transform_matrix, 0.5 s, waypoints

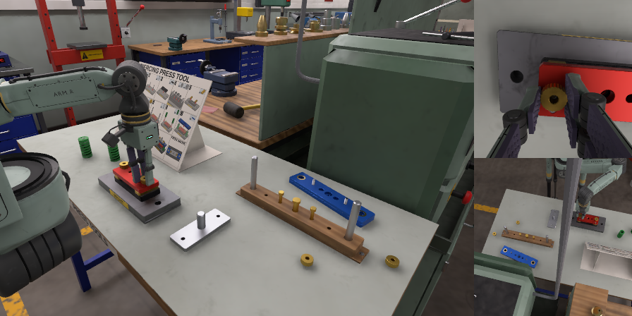R 512 176 85, 0 0 -100, -8 100 0, 23. Base. Camera 198 -429 485, 65 60 -47, 68 -73 2
matrix: -0.997 -0.076 0.002 0.512 -0.076 0.997 -0.001 0.176 -0.002 -0.001 -1.000 0.085; gripper: 0.023
base: 0.000 0.000 0.000

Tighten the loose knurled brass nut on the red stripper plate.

matrix: -0.530 0.848 -0.002 0.512 0.848 0.530 0.000 0.176 0.001 -0.002 -1.000 0.086; gripper: 0.000
